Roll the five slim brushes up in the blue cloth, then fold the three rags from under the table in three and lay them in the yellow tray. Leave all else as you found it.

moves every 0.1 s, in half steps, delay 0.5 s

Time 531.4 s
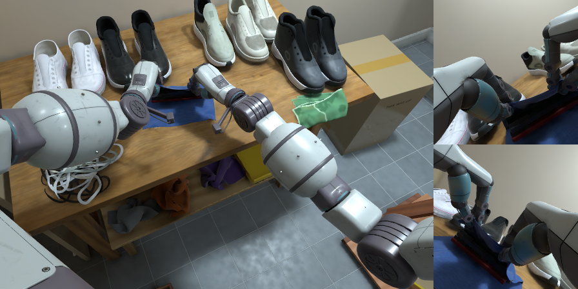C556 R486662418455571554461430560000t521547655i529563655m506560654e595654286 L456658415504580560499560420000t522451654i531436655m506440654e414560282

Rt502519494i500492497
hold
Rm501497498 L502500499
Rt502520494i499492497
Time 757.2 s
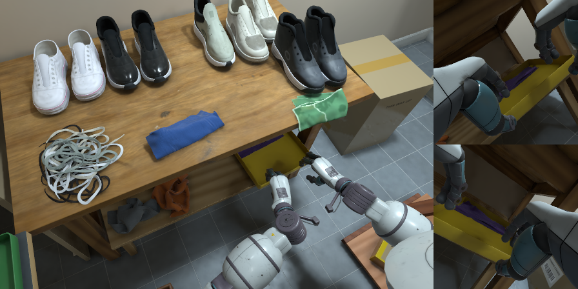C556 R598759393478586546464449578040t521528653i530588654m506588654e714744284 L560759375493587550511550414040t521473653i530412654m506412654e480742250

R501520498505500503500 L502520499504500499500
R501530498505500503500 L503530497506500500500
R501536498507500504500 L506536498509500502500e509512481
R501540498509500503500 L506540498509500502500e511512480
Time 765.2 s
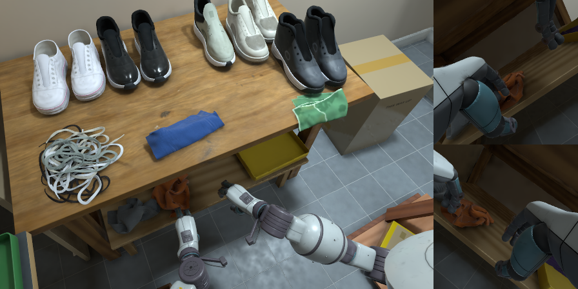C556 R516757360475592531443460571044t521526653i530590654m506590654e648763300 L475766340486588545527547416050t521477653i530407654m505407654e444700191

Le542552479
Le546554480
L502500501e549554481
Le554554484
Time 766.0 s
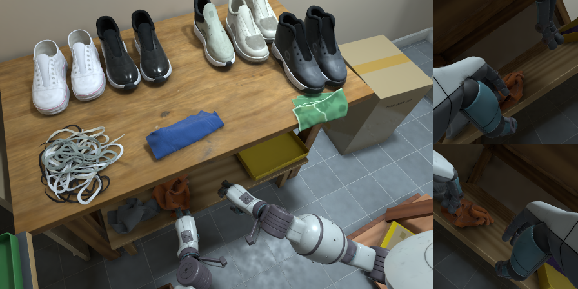C556 R516757360475592531443460571044t521526653i530590654m506590654e648763300 L475766340486588545527547416050t521477653i530407654m505407654e460720182

Le566554497
Le566552499
Le570550502
Le571550506
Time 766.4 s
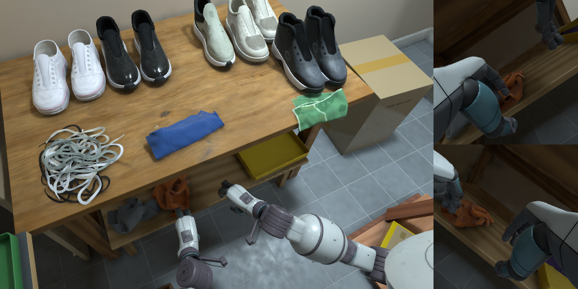C556 R516757360475592531443460571044t521526653i530590654m506590654e648763300 L475766340486588545527547416050t521477653i530407654m505407654e468729179

Le574550509
Le575548513
Le577544519
Le580542522
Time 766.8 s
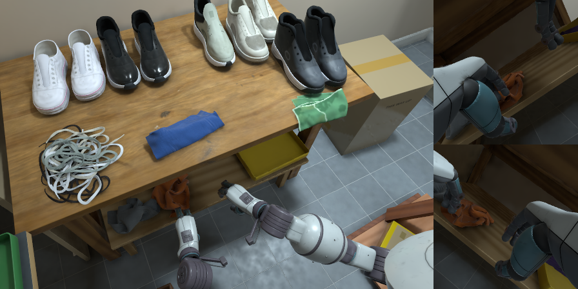C556 R516757360475592531443460571044t521526653i530590654m506590654e648763300 L475766340486588545527547416050t521477653i530407654m505407654e481740178

Le581540526
L500500500e578538529
Le554526521
hold
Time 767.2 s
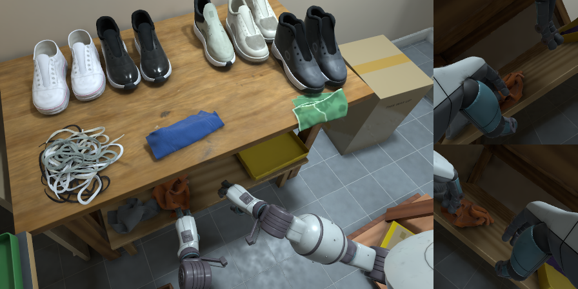C556 R516757360475592531443460571044t521526653i530590654m506590654e648763300 L475766340486588545527547416050t521477653i530407654m505407654e496750180

hold
hold
L496506501
L490512503502500501500
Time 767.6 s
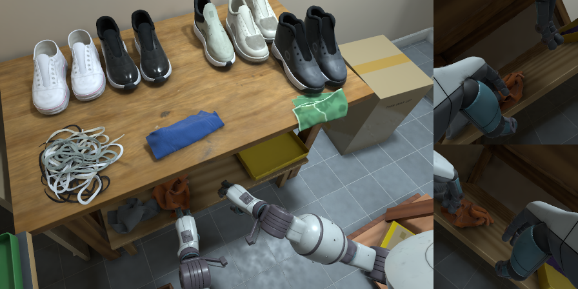C556 R516757360475592531443460571044t521526653i530590654m506590654e648763300 L475766339486588545527547416050t521477653i530407654m505407654e513758184

L483518505504502501500
L480522504504502501500
L478524504504502501500
L478524504505502503500
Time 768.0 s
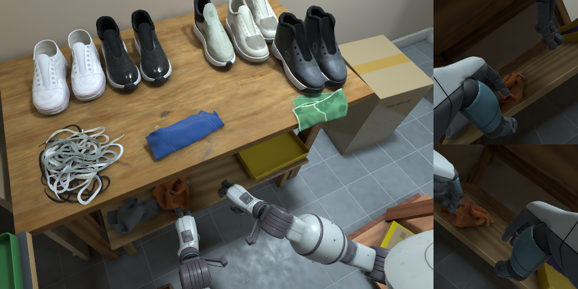C556 R516757360475592531443460571044t521526653i530590654m506590654e648763300 L475766340485588545527547416050t521477653i530407654m505407654e516760186

L479524506505502503500
L482524510507500502500
L484522515507500502500
L487520519504500501500
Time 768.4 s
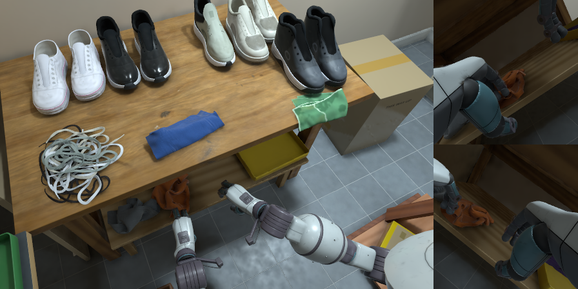C556 R516757360475592531443460571044t521526653i530590654m506590654e648763300 L472770341485587547526550417050t521477653i530407654m505407654e514759185

L490514516504500501500
L493508512
L497504505
hold
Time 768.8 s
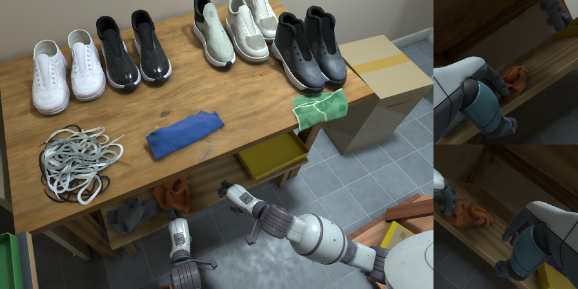C556 R516757360475592531443460571044t521526653i530590654m506590654e648763300 L467775343484584552524554419050t521477653i530407654m505407654e511758184

hold
L500500500
hold
L498502499
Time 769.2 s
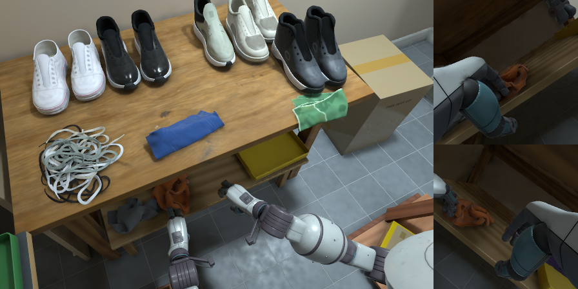C556 R516757360475592531443460571044t521526653i530590654m506590654e648763300 L465777346484583553524556421050t521477653i530407654m505407654e510758186

L494502495
L491502492
L490502495
L489504497
L490504501
hold
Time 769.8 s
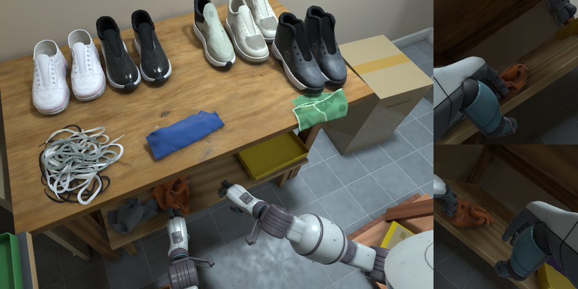C556 R516757360475592531443460571044t521526653i530590654m506590654e648763300 L465778346484583553524556421050t521477653i530407654m505407654e510758186

hold
hold
L500502500
L499504502
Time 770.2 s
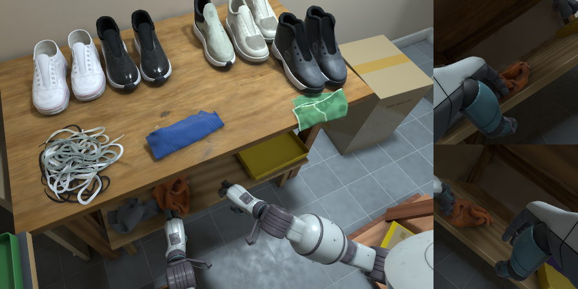C556 R516757360475592531443460571044t521526653i530590654m506590654e648763300 L463778345484583553524556420050t521477653i530407654m505407654e508757185

hold
L500502500
L503504495502500501500m501500501
L504504493504500501500
L505504490507500502500
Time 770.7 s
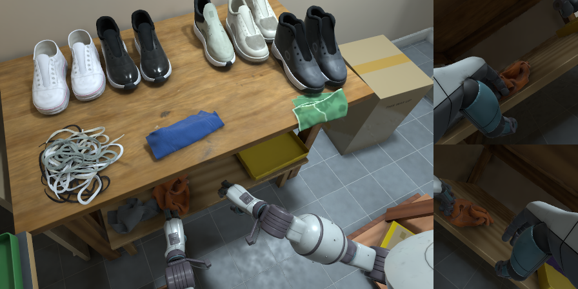C556 R516757360475592531443460571044t521526653i530590654m506590654e648763300 L463779345484583553524556420050t521477653i530407654m505407654e507757185

L505504488507500502500
L505506488509500502500
L505504490509500502500m500502499
L502504493505500503500
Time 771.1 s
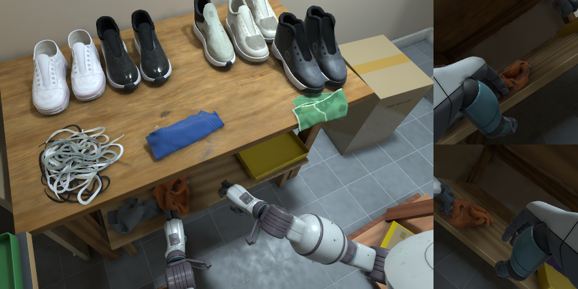C556 R516757360475592531443460571044t521526653i530590654m506590654e648763300 L463779344484582555524557422051t521477653i530407654m506405655e508757184

L501502498m500503499
hold
hold
L499498498m499502500
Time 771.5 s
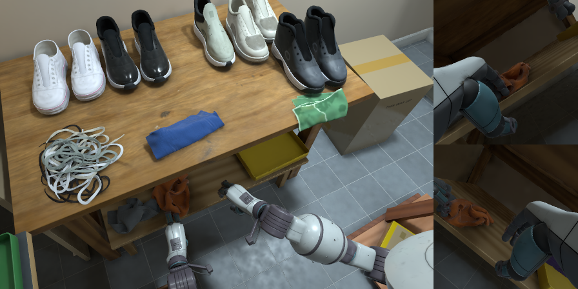C556 R516757360475592531443460571044t521526653i530590654m506590654e648763300 L464779342483579559523562425051t521477653i530407654m506405655e510756181

L501494496
L503486491
L507482488m500499500
L508482485
L508486485
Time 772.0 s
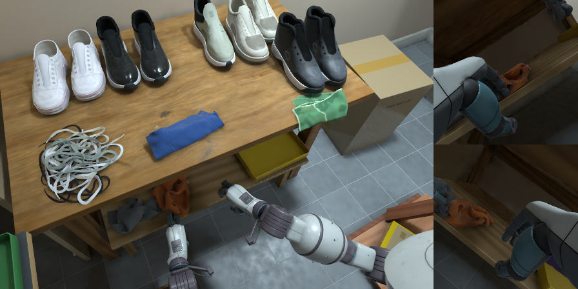C556 R516757360475592531443460571044t521526653i530590654m506590654e648763300 L464779342482578560522563426050t521477653i530407654m506407654e511756180

L505492490
hold
L500500500
hold
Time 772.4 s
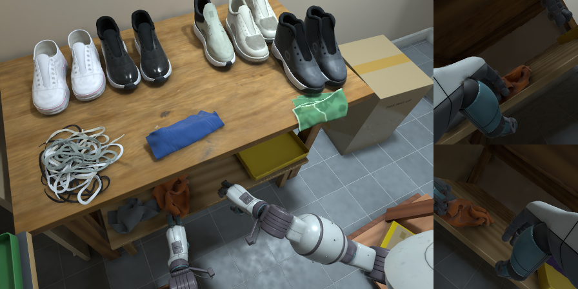C556 R516757360475592531443460571044t521526653i530590654m506590654e648763300 L465777340482578560522563425050t521477653i530407654m505408654e511756178

hold
L493498496
L485496492
L479494485
L475494485
L473494487
